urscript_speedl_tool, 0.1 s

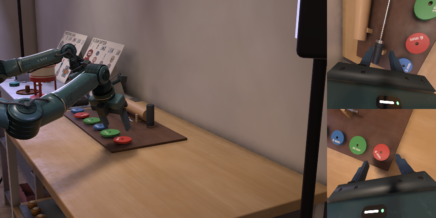R -153 422 1429, 22 88 42, 88 1 -48, 75. L -285 416 1855, 49 87 3, -78 45 -44, 44. Base. Camera 508, 0 25 97, 100 0 0

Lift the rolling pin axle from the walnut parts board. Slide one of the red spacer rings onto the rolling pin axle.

speedl(in_tool([0.006, 0.002, -0.002, -0.06, 0.01, -0.02]), a=5) # right
rq_move(81) # right
speedl(in_tool([0.000, 0.000, 0.000, 0.00, 0.00, 0.00]), a=5) # left
rq_move(153) # left
set_base([0.000, 0.000, 0.00])
